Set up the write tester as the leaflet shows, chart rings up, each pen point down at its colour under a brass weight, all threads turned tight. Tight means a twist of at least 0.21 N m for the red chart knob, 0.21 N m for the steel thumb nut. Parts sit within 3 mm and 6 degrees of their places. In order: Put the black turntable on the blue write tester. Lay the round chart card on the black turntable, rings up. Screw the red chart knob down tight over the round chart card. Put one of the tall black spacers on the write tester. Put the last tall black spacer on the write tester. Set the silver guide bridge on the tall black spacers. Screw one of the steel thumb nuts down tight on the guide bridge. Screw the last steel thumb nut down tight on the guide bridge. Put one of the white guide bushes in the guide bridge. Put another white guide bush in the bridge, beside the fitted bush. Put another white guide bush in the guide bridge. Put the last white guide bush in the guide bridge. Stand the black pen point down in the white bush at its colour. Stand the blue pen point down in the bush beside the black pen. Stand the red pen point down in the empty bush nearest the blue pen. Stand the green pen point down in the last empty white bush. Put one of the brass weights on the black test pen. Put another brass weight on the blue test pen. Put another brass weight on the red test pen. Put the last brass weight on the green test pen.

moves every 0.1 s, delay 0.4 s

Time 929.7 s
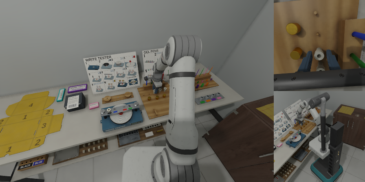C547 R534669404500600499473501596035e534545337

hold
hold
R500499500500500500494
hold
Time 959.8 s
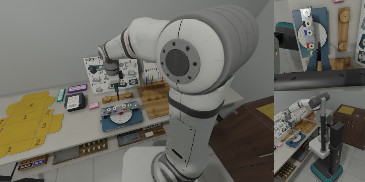C547 R462615353501600500474501596008e517520287

hold
R500500500
hold
hold
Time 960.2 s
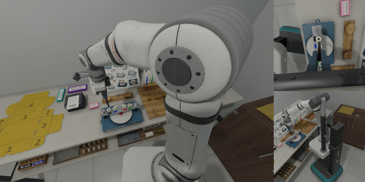C547 R452615344501600499474501596008e515521285

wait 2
R499506500
R499512500501499500500
R499517500
R500518500
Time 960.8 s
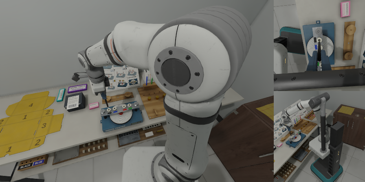C547 R452615344500600499474501596008e515521285

R501519500
R500521500
R500524499
R500526500
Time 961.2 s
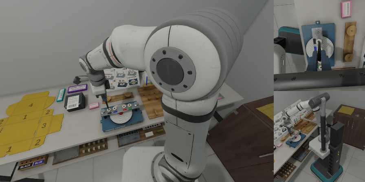C547 R452622344501600500473500596008e513521287

R500522500
R500516500
R500508500
hold
